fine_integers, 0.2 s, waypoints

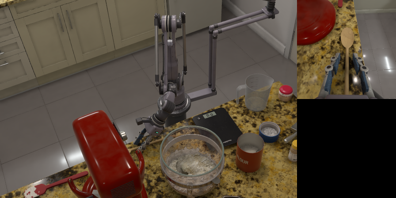R 232 -248 936, 4 -65 -76, -100 -6 0, 38. Camera 1372 -409 2345, -70 14 -70, 29 95 -9
23166,-24770,93607,18661,-17662,6964,3773

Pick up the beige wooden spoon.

23128,-24898,93165,18654,-17670,6960,3773
